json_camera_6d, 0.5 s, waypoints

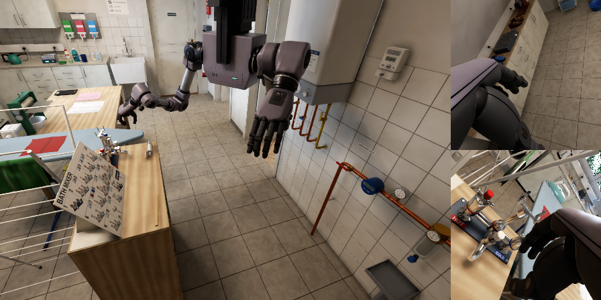R -560 -161 1239, -10 63 77, -96 14 -24, 38, tips 15 20 124, 23 73 125, 5 73 125, -11 40 65, -27 37 59. L 101 -27 577, -3 82 56, 51 -47 72, 96, tips 15 12 123, 26 -105 124, 5 -106 125, -16 -106 122, -40 -102 103. Base. Camera 831, 3 -82 -57
{"right": {"position": [-0.560, -0.161, 1.239], "rotation": [0.259, 0.764, -0.591, -0.960, 0.138, -0.242], "gripper": 0.038, "thumb": [0.015, 0.020, 0.124], "index": [0.023, 0.073, 0.125], "middle": [0.005, 0.073, 0.125], "ring": [-0.011, 0.040, 0.065], "little": [-0.027, 0.037, 0.059]}, "left": {"position": [0.101, -0.027, 0.577], "rotation": [-0.858, -0.309, 0.411, 0.513, -0.474, 0.715], "gripper": 0.096, "thumb": [0.015, 0.012, 0.123], "index": [0.026, -0.105, 0.124], "middle": [0.005, -0.106, 0.125], "ring": [-0.016, -0.106, 0.122], "little": [-0.040, -0.102, 0.103]}, "base": [0.000, 0.000, 0.000]}

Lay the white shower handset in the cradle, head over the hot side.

{"right": {"position": [-0.510, -0.054, 1.398], "rotation": [0.336, 0.543, -0.770, -0.932, 0.073, -0.355], "gripper": 0.037, "thumb": [0.015, 0.020, 0.124], "index": [0.023, 0.073, 0.125], "middle": [0.005, 0.072, 0.125], "ring": [-0.011, 0.040, 0.065], "little": [-0.027, 0.037, 0.059]}, "left": {"position": [0.101, -0.027, 0.577], "rotation": [-0.858, -0.309, 0.411, 0.513, -0.474, 0.716], "gripper": 0.096, "thumb": [0.015, 0.012, 0.123], "index": [0.026, -0.105, 0.124], "middle": [0.005, -0.106, 0.125], "ring": [-0.016, -0.106, 0.122], "little": [-0.040, -0.102, 0.103]}, "base": [0.000, 0.000, 0.000]}
